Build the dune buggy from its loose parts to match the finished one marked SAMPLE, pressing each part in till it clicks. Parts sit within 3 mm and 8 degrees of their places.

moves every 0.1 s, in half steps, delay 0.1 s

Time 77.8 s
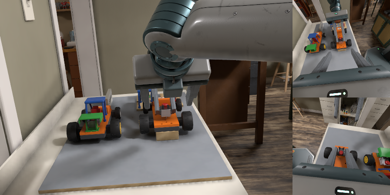C517 R507564432502566425400501498033e548492551 L508548402500564577600500501082e581505305

hold
hold
R502502500
R502504500498500502500
R502508500
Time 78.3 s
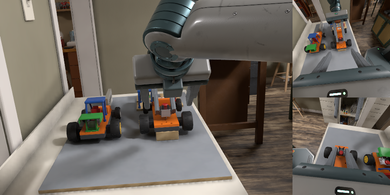C517 R507565432502566425400501498033e548492551 L508548402500564577600500501082e581505305

R502508500
R502510500
R502510500
R502512500
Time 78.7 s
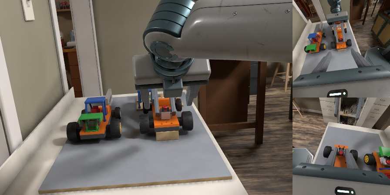C517 R507567432501566425400500498033e548494552 L508548402500564577600500501082e581505305

R502512502
R502516502
R502520502
R502522502
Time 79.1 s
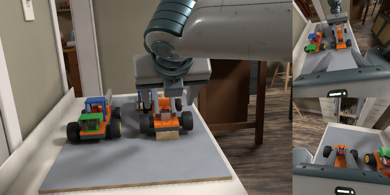C517 R507567432501565424400500498033e548495552 L508548402500564577600500501082e581505305

R502524502
hold
hold
R502512502
R504502501
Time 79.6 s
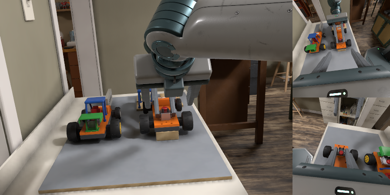C517 R507567432501565424400500498033e548495552 L508548402500564577600500501082e580505305

R504500501
R504500501502500500512
hold
hold
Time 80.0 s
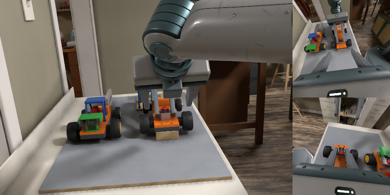C517 R507568432501565424400500498045e548495552 L507548402500564577600500501082e581505305

hold
hold
hold
R502472500
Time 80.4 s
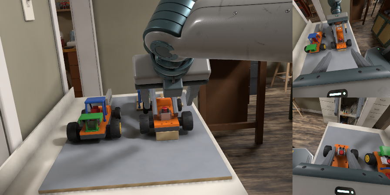C517 R507567432501566424400500498045e548494552 L508548402500564577600500501082e581505305

R501444504
R498416523e517460517
R495414554e530468536
R488434597e548490561
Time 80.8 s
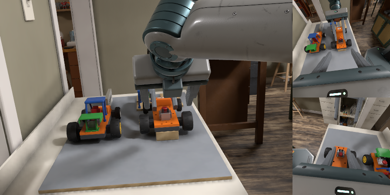C517 R507558434501566425400500499045e551489555 L508548402500564577600500501082e581505305

R481464633498500500500e561518577
R477488658e566532578
R476498664496500499527e569536576
R476498664e563532563
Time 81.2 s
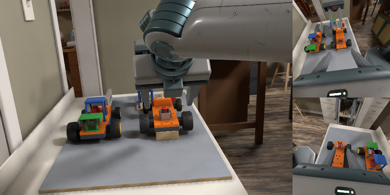C517 R503552457501565424400500499045e563492569 L508548402500564577600500501082e581505305

R476498664496498501500e555530552
R476498664e545522539
R474498664498500500500e540516532
R476498664498500500500e530516523
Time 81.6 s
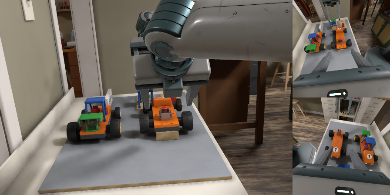C517 R499552486501563422400500498072e573496578 L508548402500564577600500501082e581505305

R475500660498500500500e516516514
R480520639498500500500e503514504
R483544608
R490562564
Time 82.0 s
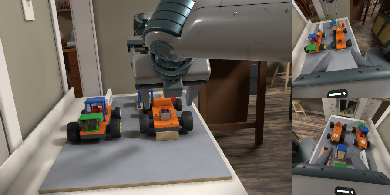C517 R494553512501561421400500498072e577499581 L508548402500564577600500501082e581505305

R497566529
R501546508
hold
hold
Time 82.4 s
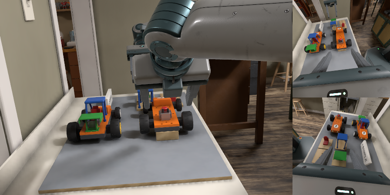C517 R493563519501561421400500498072e575502580 L507548402500564577600500501082e581505305

hold
R502498498
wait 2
R502498498
R501498496
hold
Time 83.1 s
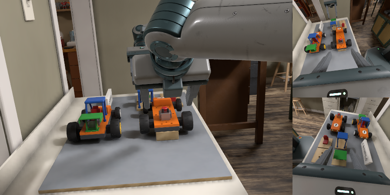C517 R493564519501562421400500498072e575502580 L508548402500564577600500501082e581505305

hold
hold
R504516499
R506536501
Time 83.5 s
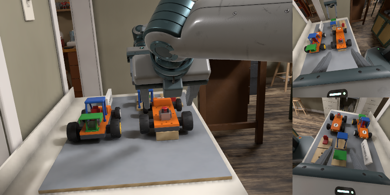C517 R493564518501562421400500498072e575502580 L508548402500564577600500501082e581505305

R506546501
R504540499
R502524500500498500500
hold
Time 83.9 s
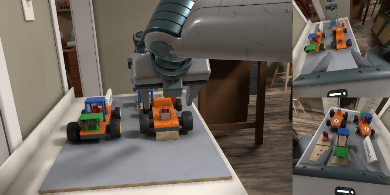C517 R493572519501562421400500498072e574505579 L507548402500564577600500501082e581505305

hold
hold
R504496497500500500460
R502496498500502500460
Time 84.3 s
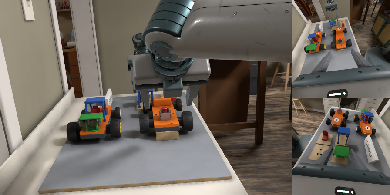C517 R493572519502562421400500497067e574505579 L508548402500564577600500501082e581505305

R502496498500502500460
R502496500500500500490
R504496499500500500490
R504498497500500500490
R504498497
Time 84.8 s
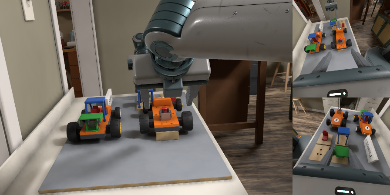C517 R493572519502562421400500498057e574505579 L508548402500564577600500501082e581505305

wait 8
R504496499
hold
hold
R504470499
R504440499
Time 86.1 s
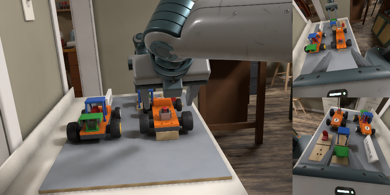C517 R493572519501562421400500498057e574505579 L507548402500564577600500501082e581505305

R504396497
R505372491e505458503
R507376458e504454501
R513402417
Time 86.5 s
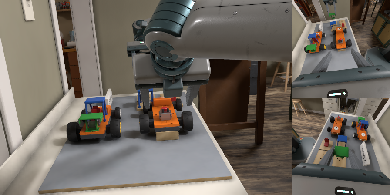C517 R494553517501562421400500499057e577499581 L508548402500564577600500501082e581505305

R520442375
R524472350
R526490338
R527496333e456488467
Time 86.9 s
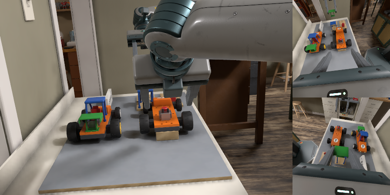C517 R497546494502562422400500498057e575495579 L508548402500564577600500501082e581505305

R527498333e449480458
R527498333
R525498334
R525496334
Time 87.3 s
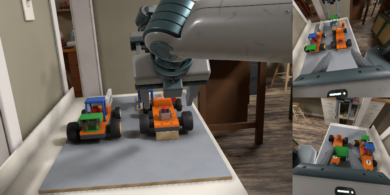C517 R501546469502562421400500498057e569493574 L508548402500564577600500501082e581505305

R527498333e427476423
R528500335e425472413
R525506346e428472408
R521518367
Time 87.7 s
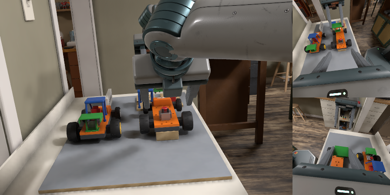C517 R506546437502562421400500498057e554487558 L508548402500564577600500501082e581505305

R515538406
R509554444
R506564475
R503560491
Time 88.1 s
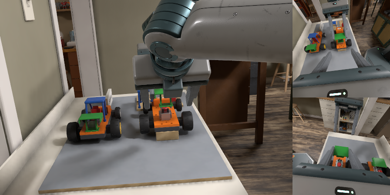C517 R508554424502562421400500498057e547489549 L508548402500564577600500501082e581505305

R502540498500502500500
R502520500
hold
hold
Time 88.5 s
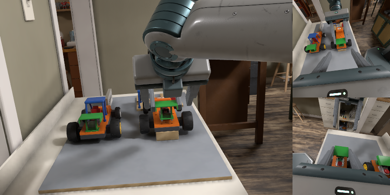C517 R508560424501561421400500499057e546492548 L508548402500564577600500501082e581505305

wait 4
R502498502
hold
hold
hold
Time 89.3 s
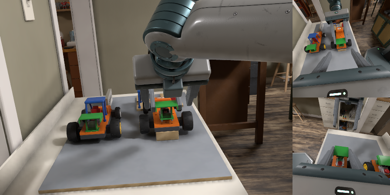C517 R508560424501562421400500499057e547492549 L508548402500564577600500501082e581505305

hold
R500502500
R500506498
R500510498
R502510498
R502510500
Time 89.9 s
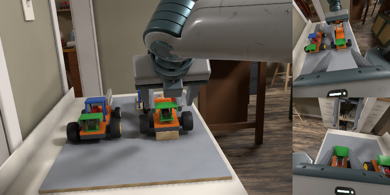C517 R507561424501562421400500499057e546493548 L508548402500564577600500501082e581505305

R502510500
R502512500
R502512500
R502514502
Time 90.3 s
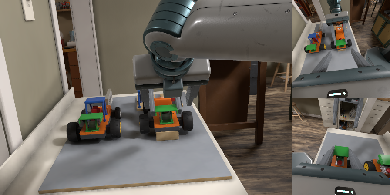C517 R507562424501561421400500499057e546494548 L508548402500564577600500501082e581505305

R502518502
R502522502
R502524500
hold
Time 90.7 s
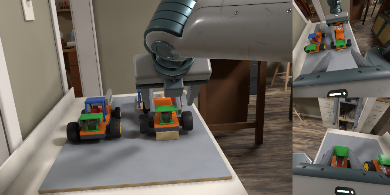C517 R507563424501561420400500499057e546495548 L508548402500564577600500501082e580505305

hold
R502512500
R502500500
hold
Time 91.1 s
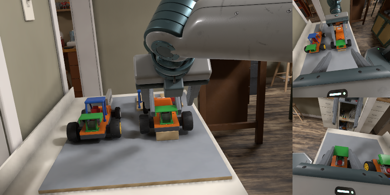C517 R507563424501561421400500499057e546495548 L508548402500564577600500501082e580505305

R504498501502500502512
R504498501
hold
R502496500500500500500
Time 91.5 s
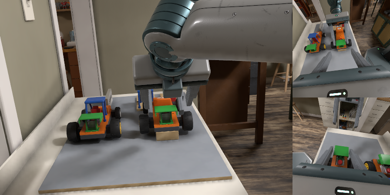C517 R507563424501562421400500499069e546494548 L507548402500564577600500501082e581505305

hold
hold
R502472502
R503448508e507470507
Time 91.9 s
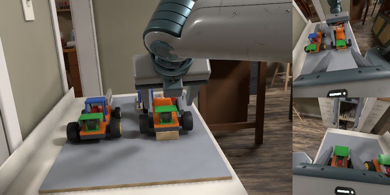C517 R507562424501562421400500499069e546494548 L507548402500564577600500501082e581505305

R508434537e523464529
R514444575502500500500
R520472620504500499500
R523500650504498499500
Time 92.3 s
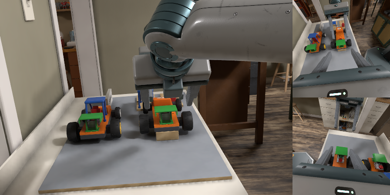C517 R508553432501562422400500499069e550488553 L508548402500564577600500501082e581505305

R525520666504498499500
R526528672504498499475e595536598
R526528672506498499500e595528586
R528528670506498499500e598528579
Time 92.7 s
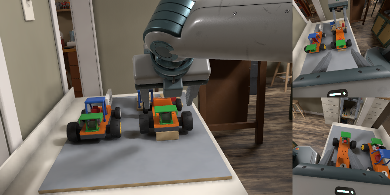C517 R512556460501564423400500499045e565493572 L508548402500564577600500501082e581505305

R527528668506498499500e594528568
R524526658506500501500e586526557
R521530626e565516538
R514528587e538516522
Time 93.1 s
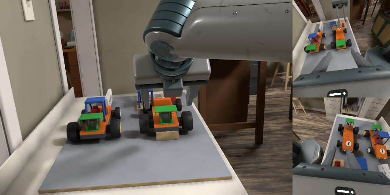C517 R516561489501566425400499498044e583498585 L508548402500564577600500501082e581505305

R509520543
R503510518
R503502504502498500500
hold
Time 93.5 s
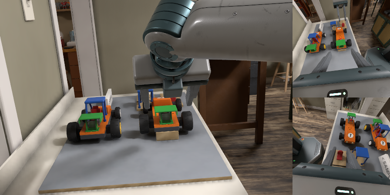C517 R517564497501567425400500498044e589500588 L507548402500564577600500501082e581505305

hold
R504516497
R504534497
R505552495
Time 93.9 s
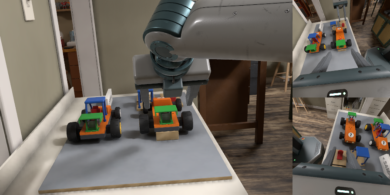C517 R517567497502567426400500498044e588500588 L508548402500564577600500501082e581505305

R506554497
R504548497
R504534499502500500500
R502518498
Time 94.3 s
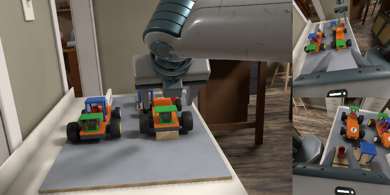C517 R518576497502567426400500498044e587502587 L508548402500564577600500501082e581505305

hold
hold
hold
R502498500500500500460
R502498500500500500460
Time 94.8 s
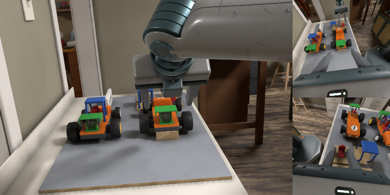C517 R518577497502567426400500498044e586503587 L508548402500564577600500501082e581505305

R502498500500500500461
hold
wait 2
R502472498
R502444498
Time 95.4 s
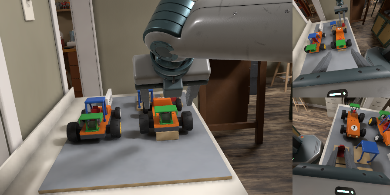C517 R518576497502567426400500498028e586503587 L507548402500564577600500501082e581505305

R501402492
R499380482e502470500
R490392441e473464484
R480426400e437464464
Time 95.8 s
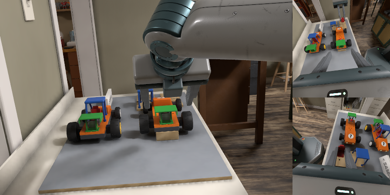C517 R517558494502567426400500498028e588498587 L508548402500564577600500501082e581505305

R471464361500500498500e407466442
R466486343e395470428
R466496339500502500500e388470413
R468500343
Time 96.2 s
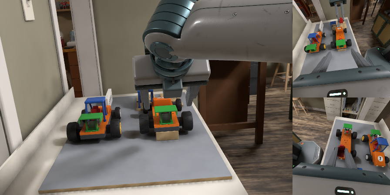C517 R512554472503568426400501497027e575494580 L507548402500564577600500501082e581505305

R473516371
R480534404
R489550447
R496552474
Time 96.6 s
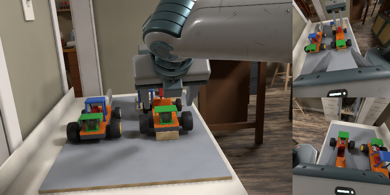C517 R507559450502568426400501498028e558492564 L507548402500564577600500501082e581505305

R501540494
hold
hold
hold
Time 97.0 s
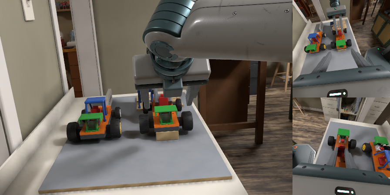C517 R507564449502567426400501498028e557494563 L508548402500564577600500501082e581505305

hold
R501498496
R501500494
R501502494
R502504498
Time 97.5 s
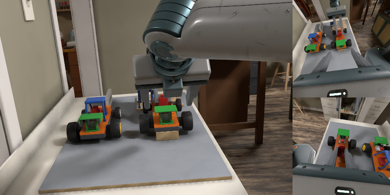C517 R507565449502568426400501498028e556494563 L508548402500564577600500501082e581505305

R502506500
R502506500
R502506500
R502504500
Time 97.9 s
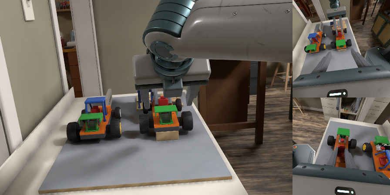C517 R507566449502567426400501498028e556495562 L508548402500564577600500501082e581505305

R502504500
R502504500500502502500
hold
hold
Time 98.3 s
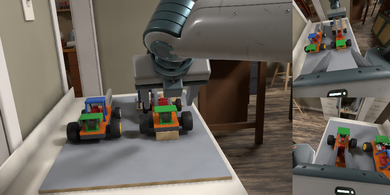C517 R507567449501567426400500499028e556496562 L508548402500564577600500501082e581505305

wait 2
R502502500
R502504500
R502508500
R502512500
R504516499
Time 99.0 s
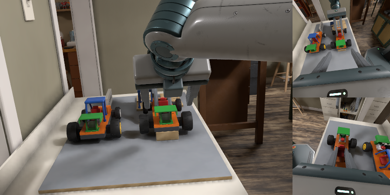C517 R507567449501567426400500499027e556496563 L508548402500564577600500501082e581505305

R504520499
R504522499
R504522499
hold
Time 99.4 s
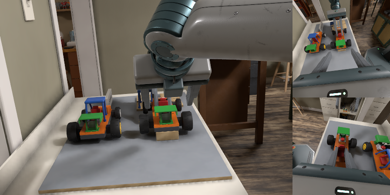C517 R507567449500567425400500499027e557497563 L508548402500564577600500501082e580505305

hold
R504510499
R504500499
R504498499e495488493
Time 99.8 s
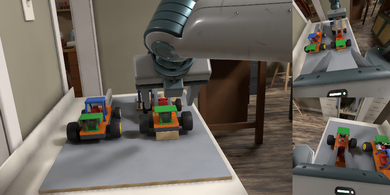C517 R507567449501567425400500499027e557497563 L508548402500564577600500501082e580505305

R504498499504498499512
hold
hold
hold
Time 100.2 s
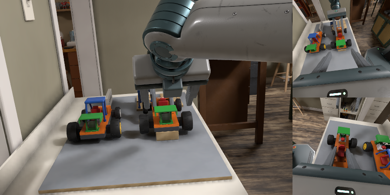C517 R507567449501567426400501499039e556496562 L507548402500564577600500501082e581505305

hold
hold
R500474502
R498452511
R487440545498500500500
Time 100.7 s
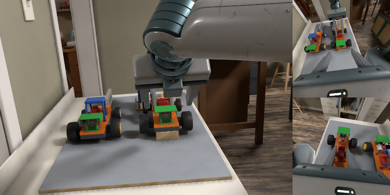C517 R507566449502568426400501499039e557494563 L507548402500564577600500501082e581505305

R477448585496500501500
R466466625494500501500e549514551
R459478647494500501500
R455488655494500501500
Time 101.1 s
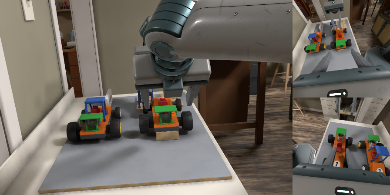C517 R502557464501566425400500499039e565495571 L508548402500564577600500501082e581505305

R457492649494500501533
R466502617
R478508579496498501500
R490510538
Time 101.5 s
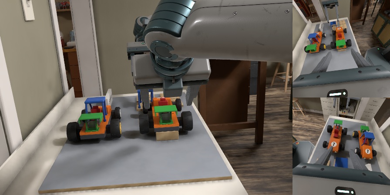C517 R495557488501563423400500499072e571499576 L508548402500564577600500501082e581505305

hold
R500500502
hold
hold
R502520500e491500493
